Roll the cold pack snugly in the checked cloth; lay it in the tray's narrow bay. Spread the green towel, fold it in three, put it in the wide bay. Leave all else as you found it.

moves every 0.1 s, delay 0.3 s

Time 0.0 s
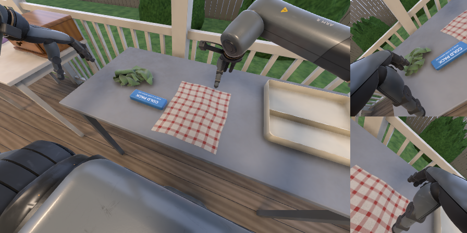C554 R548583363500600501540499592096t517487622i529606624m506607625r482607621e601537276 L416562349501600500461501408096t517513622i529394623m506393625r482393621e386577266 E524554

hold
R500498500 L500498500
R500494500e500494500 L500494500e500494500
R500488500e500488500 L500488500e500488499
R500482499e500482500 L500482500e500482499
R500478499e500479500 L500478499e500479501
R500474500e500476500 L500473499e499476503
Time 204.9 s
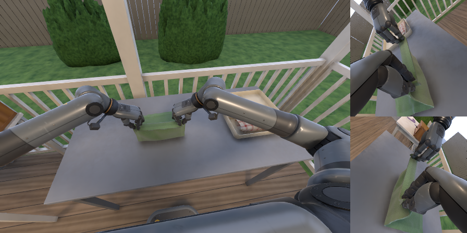C550 R508616343498600508400497505000t515536624i524549625m506551625r487547621e608578290 L456616338499600509404502471000t516464624i524448625m506448625r487452621e381569256 E492550

R495497550509505502500 L493497550509495500500
R495512551509505502500 L493511551510495500500
R495524548510505502500 L494524548510496500500
R496530546511504502500 L495530546510496501500
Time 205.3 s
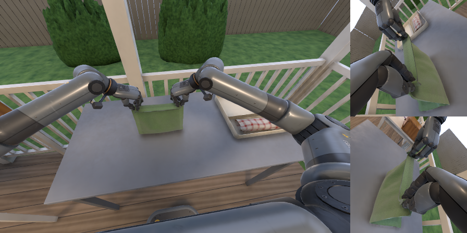C550 R506606362497598518401495513000t515536624i524549625m506551626r487547621e601576298 L453606358498598518407505463000t516464624i524448625m506448625r487452621e385567266 E492550

R496534544510504501500 L495532544510496501500
R496534543510504501500 L495533544511496501500
R496534543510504501500 L494533544511496501500
R496533541510504501500 L495534541510496501500
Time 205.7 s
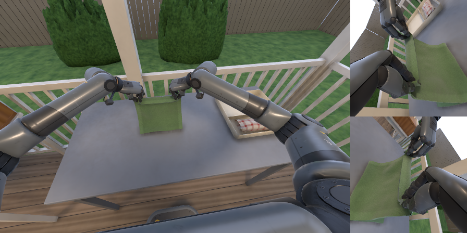C550 R503615383495595531402489518000t515537624i524549625m506551626r487547621e593580302 L451616378496595531410510458000t516464624i524448625m506448625r487452621e392573274 E492550

R498533527 L496532527
R500532509 L498531509502500501500
R502529492499498499500 L499528493498502501500
R504527481496497498500 L500527481495503501500
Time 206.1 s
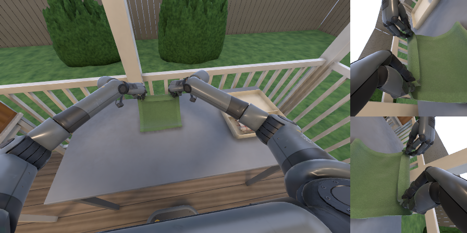C551 R501628400495591542404485522000t515537624i524549625m506551626r487547621e581585306 L448629396494590542412515455000t516464624i524448625m506448625r487452621e403580281 E492550

R504524476494496498500 L502524475493504501500
R504522474492495498500 L502522474492504501500e492502492
R505519473491495497500 L502519473492505501500
R504517471491494497500 L502517471491506501500
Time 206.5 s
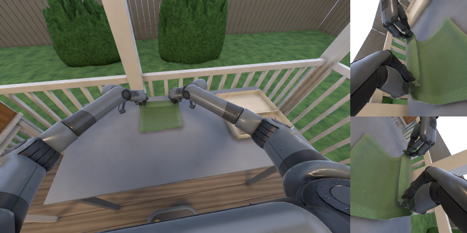C550 R501640397495592539403487519000t515537624i524549625m506551626r487547621e579588305 L449640392494592538410512458000t516464624i524448625m506448625r487452621e407583282 E492550

R504515470491493497500 L502515470490507501500
R505514470491493497500 L502513470490507501500
R504514472491493497500e506498498 L502513471491507500500
R504515474491493497500 L502514473491507500500
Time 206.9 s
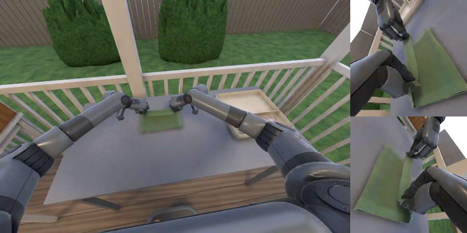C550 R503648385496596527401492512000t515537624i524549625m506551626r487547621e582589302 L450648380496596527407506464000t516464624i524448625m506448625r487452621e404584279 E492550

R503516479492494498500 L501516479492506501500
R502519484493495498500 L501519485493505501500
R502519492496496498500 L500519493495504500500
R501516499498498499500t508542478 L500516499t507459478
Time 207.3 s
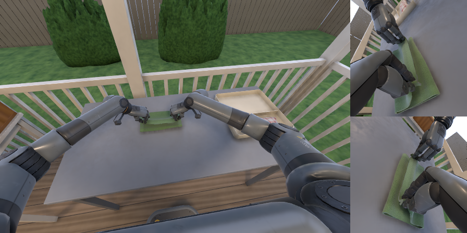C550 R504653373498599514400497503000t515537624i524549625m506551626r487547621e585589301 L452654369498599514404502473000t516463624i524448625m506448625r487452621e402585277 E492550

R502510501499499500500t506533484i499483491m500490494r500503500 L498509501499501500500t505468485i498520491m500509495r500498500
R503503501t503518494i500495497m500497497r500505500 L497503500t503483495i499508497m500503498r500495500
R504500500t502499499i501508500m500507499r499510500 L496500499t501501499i501493499m500493499r499492500
R504500500t502502500i500504500m500502499r500505500 L495500499t501497500i500498499m500498499r500495500
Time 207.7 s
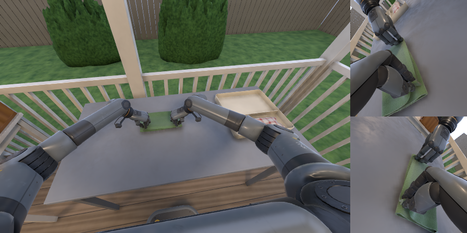C550 R505661370499600509400499498000t515537624i524549625m506551626r487547621e582591301 L452661366499600509403501477000t516463624i524448625m506448625r487452621e405587278 E492550

R504500500t502496500i501507499m500506499r499508500 L496500499t501503500i501492499m500494499r499492500
R504500501t502497500m500503499r500503500 L496500500t501502500i500496499m500497500r500496500
R504500501t502491500i501510499m500509499r499508500 L496500500t501508499i501491498m500492499r499492500
R504499500t501494500i500503500m500503500r500503500 L497499500t500503500i500498500m500498500r500497500
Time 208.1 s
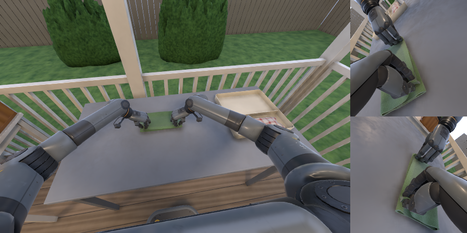C550 R506661371498600509400499498003t516537624i524557625m506557625r487556621e582591301 L450661366498600509403500477004t516463624i524443625m506443625r487445621e405587278 E492550

R503498500499500502500t500489499i500505500m500506500r499507500 L497498500500500498500t500506500i500495501m500494500r499493500
R502497501499499504500t500491500i500502501m500503501 L496496501500501496500t500504500m500497500
R500495503499498506500t499491500i501507500m500507500r499509500 L497495502500502494500t500509500i501492500m500492500r499491500
R498494503498498507500t499498500i500504500m500503500r500504500 L499494503500502492500t500503500i500499500m500499500r500498500
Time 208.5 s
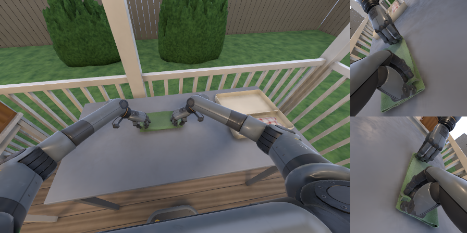C550 R508661371498600508400499498017t518530623i525564624m506564624r486562621e583591301 L449661366499600508403501477017t517469623i525436624m506436624r486438621e405587277 E492550

R497494503498498508500t499496500i501508500m500507500r499508500 L500494503500502492500t500506500i500495500m500495500r500495500
R497494502498498507500t500491500i501511500m500511500r499511500 L500494502499502493500t500509500i501491500m500491500r499491500
R497496501499499504500t500490500i501511500m500511500r499511500 L500496501t500513500i501488500m500487500r499487500
L500499501500500498500m500491500r499491500
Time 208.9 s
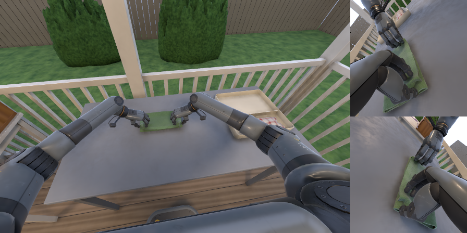C550 R507659372489599506401489496032t517522623i526570624m506570625r485570621e583591301 L448659366509599509403510480028t517476623i526431625m506431625r485431621e405588278 E492550

L500500500t500505500
hold
Li500499500
hold
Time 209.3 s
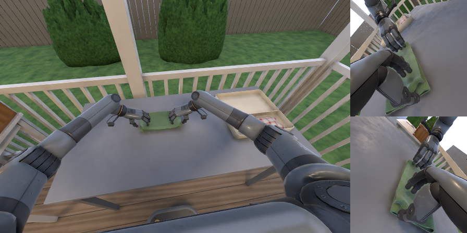C550 R506657372484599504401484495053t517512623i527582624m506582625r484582621e581592301 L448658367514599508403516481052t517488624i527419625m506419625r484419621e406588278 E492550

hold
R502503502500499500500 L498503500500499500500
R504508504500497500500 L497507499500497500500
R504513504500497500500 L497513498500497500500
R504516504500497500500 L497516499500497500500
R503515503 L498515500
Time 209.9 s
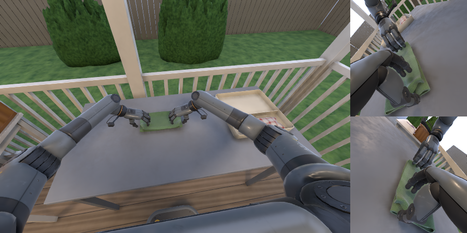C550 R507658373484599504401484494054t517512623i527582624m506582625r484582621e581592301 L448658367514599508403516480054t517489624i527418625m506418625r484418621e406588278 E492550

R501511501 L500511500
R501509500t499500501 L500509499
R500509500
hold
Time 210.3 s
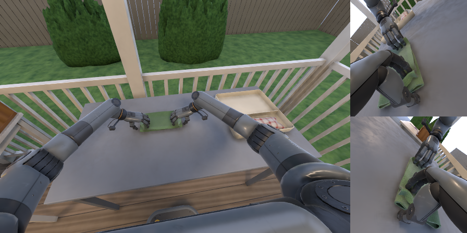C550 R508663374484599504402484490054t517511623i527582624m506582625r484582621e576593303 L447663367514599509404516476054t517489623i527418625m506418625r484418621e407590278 E492550

Ri500499501
L500508500
R500507501 L500505500e499498500
R500504501t500502500i500497500m500497500r500497500 L500502500t501497500i500503500m500503500r500503500
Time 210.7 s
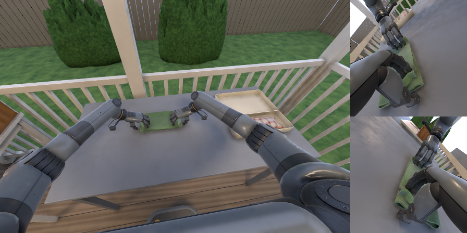C550 R508663375485599504402485490054t517512624i527582624m506582625r484582621e575593304 L447664368513599509404515476054t516488623i527418625m506418625r484418621e408591279 E492550

R498504500499500503500t500504500i500495499m500495500r500495500 L502502501500500498500t501495500i500505500m500505500r500505500
R497504500499500504500m500495500 L504502501500500497500m500505500
R496505499499500504500i500495500m500495500r500495500 L504502501501500496500t500495500i500505500m500505500r500505500
R496505499499500504500t500505500i500495500m500495500r500495500 L503502501501500496500t500496500i500505500m500505500r500505500
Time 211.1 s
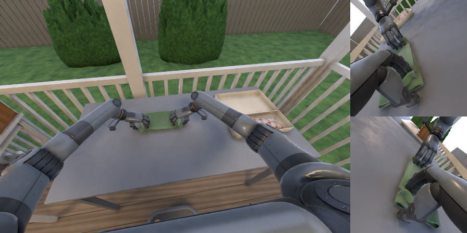C550 R508663375485599504402485490053t517512624i527582625m506582625r484582621e575593304 L447664367513599509404515476054t516488623i527418625m506418625r484419621e407590279 E492550

R496506499499500504500i500495500m500495500r500495500 L503503501500500496500t500496500i500505500m500505500r500505500
R496506499499500504500i500495500m500495500r500495500 L503503501500500497500t500496500i500505500m500505500r500505500
R495507499t501506500i500495500m500495500r500495500 L504503502i499505500m500505500r500505500
R495507499t501506500i500495500m500495500r500495500 L504503502t501496500i499506500m500505500r500505500
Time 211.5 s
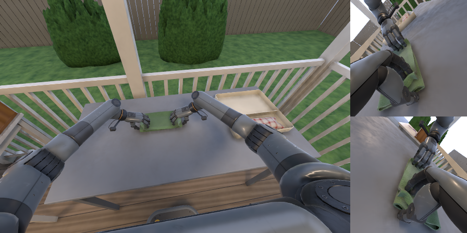C550 R507663375481598503402481490047t516512624i526576625m506576625r485575621e575593304 L448664367517598510405519476043t516484623i526424625m506424625r485425621e408591278 E492550

R495507499500500502500t501506500i500495500m500495500r500495500 L504503502500501499500t501496500i499506500m500505500r500505500
R495507499t501507500i500495500m500494500r500495500 L503503502t501496500i499506500m500505500r500505500
R495507499i499495500m500494500r500495500 L503503501t500495500i499506500m500505500r500505500
R495507499t501507500i499494500m500494500r500495500 L504503501i499507499m500506499r500505500
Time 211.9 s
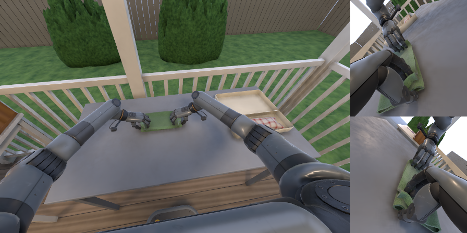C550 R506663375479598503403479490040t516513624i526570625m506569625r485569621e574594304 L449664368519598511405521476034t516481623i526430625m506431625r485432621e408591279 E492550

R495506499t501507500i499494500m500494500r500495500 L504503502t500495500i499507499m500506499r500505500
R494506498t501508500i499494500m500494500r500495500 L503503502t500495500i499507499m500505500r500505500
R495506499t501508500i499493499m500493499r500495500 L503503501t500495500m500504500r500505500
R495506499t501508500i499493499m500493499r500495500 L503502501t500494500i499505500m500505500r500505500
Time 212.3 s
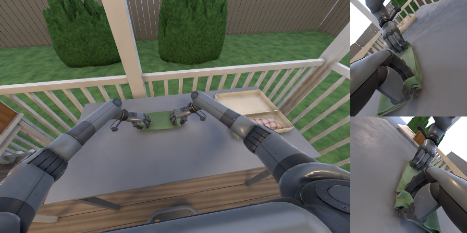C550 R504663375478598504403479490031t516516624i525564625m506563625r486562621e573594304 L451664368520597511405522477025t516477623i525436625m506436625r486438621e409591279 E492550

R496506499499500501500t501508500i499494500m500494500r500495500 L503503501t500494500i500505500m500505500r501506500
R496505499t500508500i500495500m500494500r500495500 L503503502t500493500i499505500m500505500r501506500
Rt500509500i499494500m500494500r500495500 Lt500492500i499506500m500506500r501506500
Rt500505499i499494499m500495499r500495500 Lt500497499i499507499m500506499r500505499
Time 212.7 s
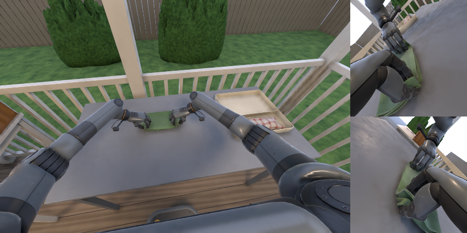C550 R503663374477597503403478490017t516522624i524557625m506556625r487556621e572594304 L452664368520597511405522477015t517473624i524442625m506442625r487444621e410592279 E492550

Rt502521495i499490497m500494497r500496500 Li499507498m500507499
R500505500t504537487i498481492m500489494 L500503501t501485497i499507498m500504498
R500500501t506547478i498476487m500486492 L499498501t503469490i499515494m500507496
R500494502i498475487m500486492 L498493502t506456481i498522489m500511493
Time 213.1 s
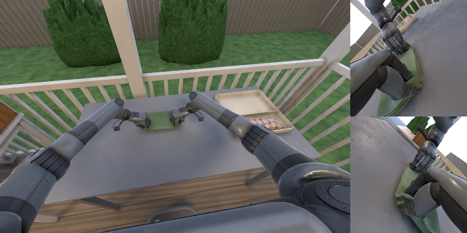C550 R502663374477597503403477490010t516525625i524551625m506551626r487550621e572594304 L453664369520597511405522477010t516472625i524447626m506446626r487450622e410592280 E492550

R500487503t507544478e507493503 L498485503t507456477i498525487m500514492
R500480504e509491504 L499478504
R500476504 L499475504t507457478
R499476504i498475486 L499476504i498526487
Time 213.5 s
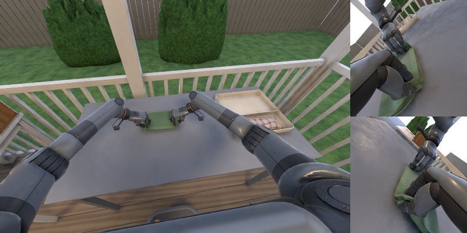C550 R502662374477597503403477490003t515530624i524550625m506550625r487548621e573594303 L453662368520597510405522477004t516468624i524449625m506446625r487451621e410591279 E492550

R499480504 L499481504
R500485503 L499486503m500515492
R500492501 Lt507456477i498526486m500516492
Rt507543479 L500497500
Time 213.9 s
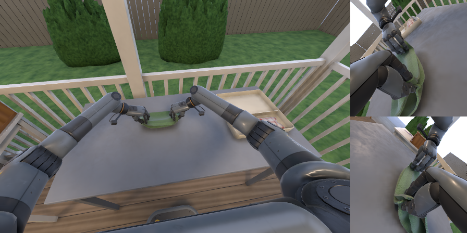C550 R501653376477597503403477490003t515530624i524549625m506550625r487548621e576590305 L453652370520597511405522477003t516466624i524448625m506446625r487452621e406588279 E492550

hold
hold
hold
hold
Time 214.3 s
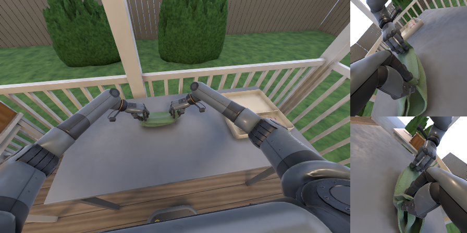C550 R501649376477597503403477490003t515531624i524550625m506550625r487548621e577589305 L453648371520597510405522477003t516466624i524449625m506446626r487452621e406587279 E492550

R501505499 L501506498
R501511498 L501511497
R501516496 L501516497
R500519496 L500519497e504504500
R501520496 L500521495
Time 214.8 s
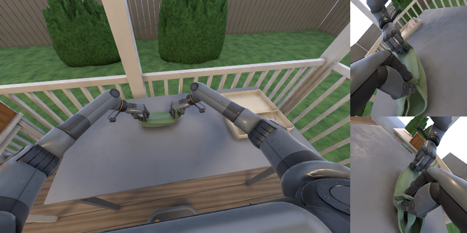C550 R501650376477597503403477490003t515531624i524550625m506550625r487548621e577589305 L453650370520597510405522477003t516466624i524449625m506446626r487452621e406587279 E492550

R501519496 L500520496
R500516496 L501517496
R501513497 L501513497t506458479
R501508498 L499507498t505466485i498519491m500511494r500498500
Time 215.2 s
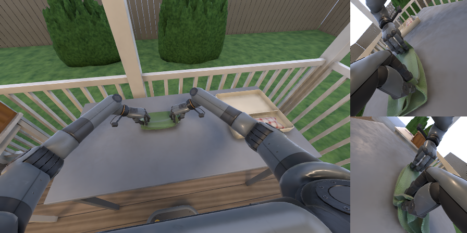C550 R502658375477597503403477490003t515531624i524550625m506550625r487548621e575592304 L453658369520597510405522477003t516466624i524449625m506446626r487452621e408589279 E492550

L498503499t502481495i500506497m500504497r500495500
R500502499 L497502499t501499499i501492499m500494499r499492500
L497502499t501495499i500496499m500499498
L497501500t501501499i501493498m500495498r499491500
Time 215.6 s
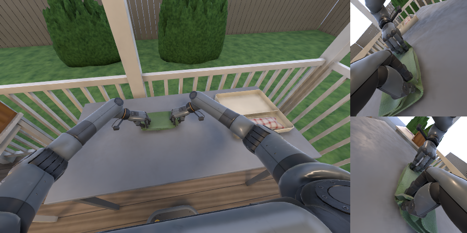C550 R502662374477597503403477490003t515531624i524550625m506550625r487548621e573594303 L453662368520597511405522477003t516467624i524448625m506446626r487451621e409591279 E492550

L497500500t501500499i500496499m500498499r500495500
L497500500t500506499i501491499m500492499r499492501
L497500499t500505500i501494500m500495500r500496501
L496501499t500509500i501492500m500491500r499492500
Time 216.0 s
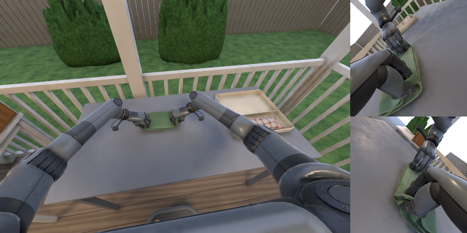C550 R502662374477597503403477490003t515531624i524550625m506550625r487548621e573594303 L452663368520597510405522477010t517466624i525440624m506440624r486441620e409591278 E492550

L497500500t500505501i500497501m500496501
L497500500t500507501i500495501m500494501r499492500
L497500499t500504500i500498500m500497500r500496500
L494498499t500508500i501493500m500493500r499492500
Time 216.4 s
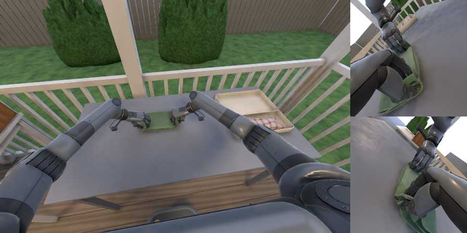C550 R502662374477597503403477490003t515531624i524550625m506550625r487548621e573594303 L450663367520597510405522477027t517474623i526430624m506431624r486432621e409591278 E492550

L493495499t500503500i500499500m500499500r500499500
L494491499t500506500i500495500m500495500r500495500
L496488499t500508500i501493500m500493500r499493500
L498491500
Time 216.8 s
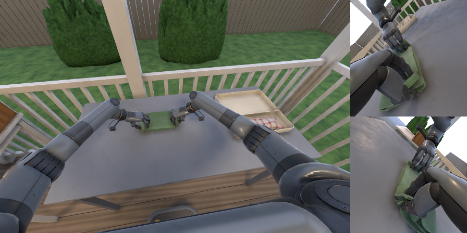C550 R502662374477597503403477490003t515531624i524550625m506550625r487548621e573594303 L448662367520597511405522477038t517480624i526426624m506425624r485425621e408591277 E492550

hold
L500500500
L500500500r500499500
L500501499
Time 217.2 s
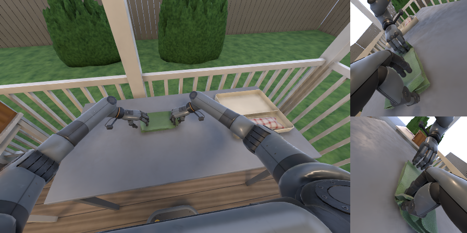C550 R502662374477597503403477490003t515531624i524550625m506550625r487548621e573594303 L447658367520597511405522477052t517488624i527419624m506419624r484419621e405590276 E492550

L502506496499501501500
L503512493499502503500
L502516495
L501516498
L500510500
